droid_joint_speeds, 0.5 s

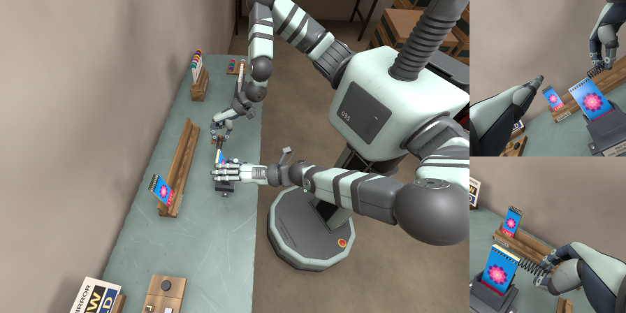R joints 134 43 39 135 52 37 30, 482 -211 157, 28 32 -91, 84 -53 7, 15, tips 12 23 104, 20 51 106, 5 51 105, -8 33 48. L joints 115 19 44 123 -2 53 -37, 493 -41 158, 34 -43 -83, -83 28 -49, 25, tips 47 -87 62, 22 -120 81, 3 -129 86, -15 -122 82. Torso joints 768. Base. Camera 648 300 758, -24 -55 -80, -92 40 0

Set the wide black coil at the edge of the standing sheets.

[0.06, 0.17, 0.04, -0.33, -0.13, -0.81, -0.28, 0.78, -0.003, -0.019, 0.004, 0.001, 0.010, 0.003, 0.001, 0.010, 0.004, 0.000, 0.000, 0.000, -0.02, -0.06, 0.06, 0.01, 0.11, 0.06, 0.10, 0.69, 0.000, 0.000, 0.000, 0.000, 0.000, 0.000, 0.000, 0.000, 0.000, 0.000, 0.000, 0.000, 0.000, 0.000, 0.000, 0.000]
